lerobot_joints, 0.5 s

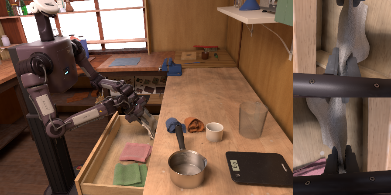R joints 13 15 -38 98 -5 -65 -45, 559 -38 839, 60 13 -79, 80 -1 60, 10. L joints 16 20 -38 98 -17 -63 -33, 561 53 839, 59 -14 -79, -80 1 -60, 11. Torso joints 753. Base. Camera 750 -1125 1514, -14 90 -42, 99 12 -7
{"right_j1.pos": 13.1, "right_j2.pos": 15.0, "right_j3.pos": -37.9, "right_j4.pos": 97.8, "right_j5.pos": -4.7, "right_j6.pos": -64.9, "right_j7.pos": -45.1, "right_grip.pos": 9, "left_j1.pos": 15.7, "left_j2.pos": 19.8, "left_j3.pos": -37.9, "left_j4.pos": 98.2, "left_j5.pos": -16.7, "left_j6.pos": -62.8, "left_j7.pos": -33.2, "left_grip.pos": 10, "t1.pos": 752.6, "forward.pos": 0.0, "left.pos": 0.0, "turn_left.pos": 0.0}

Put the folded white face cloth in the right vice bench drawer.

{"right_j1.pos": 10.1, "right_j2.pos": 17.7, "right_j3.pos": -41.0, "right_j4.pos": 99.7, "right_j5.pos": -2.1, "right_j6.pos": -63.9, "right_j7.pos": -44.0, "right_grip.pos": 5, "left_j1.pos": 13.0, "left_j2.pos": 23.1, "left_j3.pos": -41.9, "left_j4.pos": 100.2, "left_j5.pos": -12.5, "left_j6.pos": -61.3, "left_j7.pos": -32.4, "left_grip.pos": 5, "t1.pos": 752.6, "forward.pos": 0.0, "left.pos": 0.1, "turn_left.pos": 0.0}
